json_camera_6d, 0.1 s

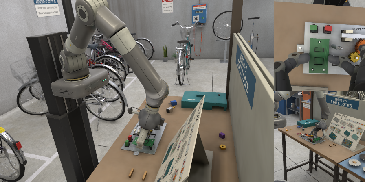R 31 232 925, -18 86 47, 34 -40 85, 45, tips 0 -36 158, 30 111 168, 0 32 160, -30 115 164. Base. Camera 599, -10 -92 -38
{"arm": {"position": [0.031, 0.232, 0.925], "rotation": [-0.923, -0.315, 0.220, 0.339, -0.399, 0.852], "gripper": 0.045, "thumb": [0.000, -0.036, 0.158], "index": [0.030, 0.111, 0.168], "middle": [0.000, 0.032, 0.160], "ring": [-0.030, 0.115, 0.164]}, "base": [0.000, 0.000, 0.000]}

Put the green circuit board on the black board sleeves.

{"arm": {"position": [0.032, 0.237, 0.927], "rotation": [-0.923, -0.315, 0.220, 0.339, -0.398, 0.852], "gripper": 0.030, "thumb": [0.000, -0.034, 0.157], "index": [0.030, 0.111, 0.168], "middle": [0.000, 0.027, 0.159], "ring": [-0.030, 0.115, 0.164]}, "base": [0.000, 0.000, 0.000]}
